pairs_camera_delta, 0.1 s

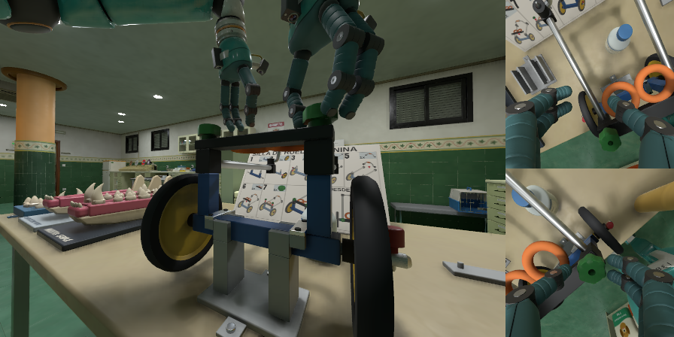R 75 -66 196, -2 100 -4, 33 -3 -94, 46, tips 0 -32 146, 12 31 147, -12 31 147. L -22 -96 346, 12 99 12, 50 4 -86, 46, tips 0 32 146, 12 -31 147, -12 -31 146. Base. Head 21 -1. Camera 1086, 0 -100 1

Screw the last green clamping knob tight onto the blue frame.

R: position x=-1 y=-1 z=-1 rotation rx=+0.5 ry=-28.9 rz=+0.9 grip=+1 thumb thumb_x=+0 thumb_y=+0 thumb_z=+0 index index_x=+0 index_y=+0 index_z=+0 middle middle_x=+0 middle_y=+1 middle_z=+0 | L: position x=+0 y=-2 z=+0 rotation rx=+0.1 ry=+0.0 rz=-0.1 grip=+1 thumb thumb_x=+0 thumb_y=+0 thumb_z=+0 index index_x=+0 index_y=+0 index_z=+0 middle middle_x=+0 middle_y=+0 middle_z=+0 | base forward=+0 left=+0 turn_left=+0.0
